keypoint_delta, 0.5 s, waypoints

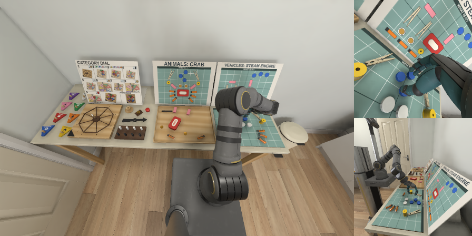R 442 626 458, 0 100 0, 15 0 99, 39, tips 13 14 105, 18 64 106, 3 65 106. Base. Camera 700, 0 83 56, 100 0 0

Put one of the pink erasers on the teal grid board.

R351488524531500509466499491t499500500i499500500m500500500 B500500500
